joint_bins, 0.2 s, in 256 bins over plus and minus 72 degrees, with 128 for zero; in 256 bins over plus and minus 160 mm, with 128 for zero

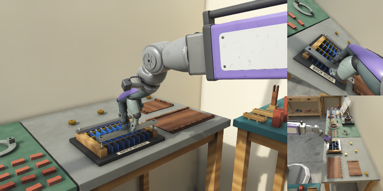R joints -14 81 24 -5 -45 8, 641 152 66, -1 0 -100, 99 14 -1, 11, tips 16 35 121, 24 61 122, 6 61 122, -8 29 63, -17 31 56. Torso joints 697. Base. Camera 68 440 337, 83 -49 -27, -51 -86 -1

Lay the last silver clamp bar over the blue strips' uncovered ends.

128 127 128 128 130 127 0 128 128 128 128 128 128 128 128 128 128 128 128 128 128 128 128 128 128 128
